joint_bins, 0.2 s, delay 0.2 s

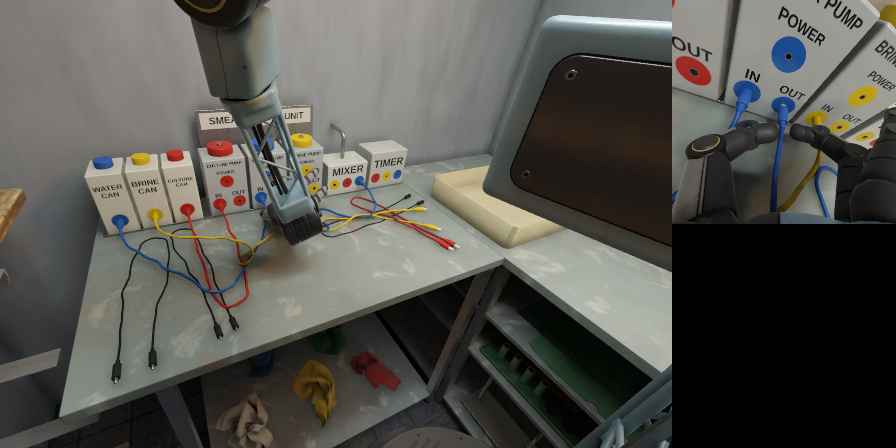R joints -24 93 -20 93 42 -60 84, 812 -68 846, 85 -41 -34, -26 -87 41, 12, tips 0 -18 157, 30 125 156, 0 17 160, -30 125 157. Torso joints 801. Camera 119 391 1332, 59 -58 -56, -67 -74 7

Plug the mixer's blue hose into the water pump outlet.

128 128 128 128 128 128 128 3 128 129 127 128 128 128 128 127 128 128 128 128 128
